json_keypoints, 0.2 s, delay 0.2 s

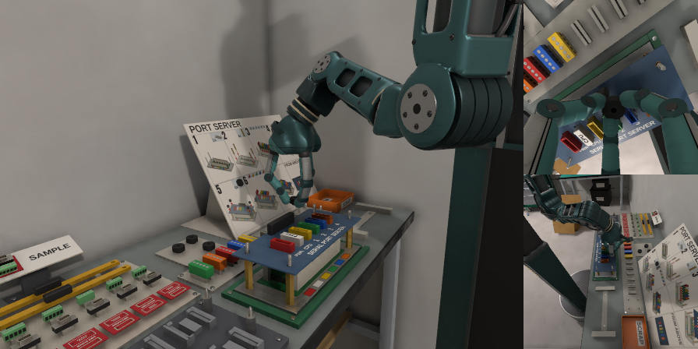R 122 -305 126, 1 -1 -100, -85 53 -1, 20, tips 0 -16 151, 18 10 152, -16 9 152. Base. Camera 415 270 320, -35 -91 -22, -93 37 -3
{"arm": {"points": [121.1, -304.4, 246.0, 139.0, -315.5, 126.2, 105.3, -294.6, 125.8], "thumb": [0.0, -15.6, 151.3], "index": [17.8, 10.3, 151.9], "middle": [-15.8, 9.1, 151.8]}, "base": [0.0, 0.0, 0.000]}

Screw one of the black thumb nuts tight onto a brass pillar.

{"arm": {"points": [32.7, -279.4, 249.1, 44.1, -285.1, 129.2, 22.1, -273.9, 129.1], "thumb": [0.0, -5.9, 146.8], "index": [1.9, 1.3, 143.9], "middle": [-1.1, 0.9, 143.8]}}
